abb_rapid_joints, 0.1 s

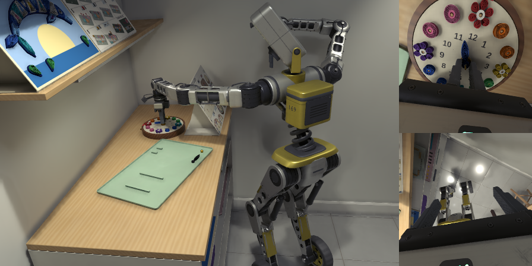R joints 139 46 -108 108 -53 97 -120, 359 -185 302, 0 0 -100, 0 -100 0, 110. L joints 85 44 -87 41 -92 87 54, 563 446 56, 0 0 -100, 83 -56 0, 17. Torso joints 387. Base. Camera -1124 1004 823, 82 -37 -44, -45 -89 -7
T_ROB_R: MoveAbsJ [138.6,45.7,-108.1,108.4,-53.2,97.1,-120.4], vmax, fine, tool0;
T_ROB_R: g_MoveTo 110.0;
T_ROB_L: MoveAbsJ [84.9,43.9,-87.2,41.4,-91.6,87.0,53.6], vmax, fine, tool0;
T_ROB_L: g_MoveTo 16.9;
Set_torso [386.9];
Set_base [0.0,0.0,0.0];

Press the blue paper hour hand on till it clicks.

T_ROB_L: MoveAbsJ [84.8,43.9,-87.2,41.4,-91.6,86.9,54.5], vmax, fine, tool0;
Set_base [0.1,0.0,0.0];
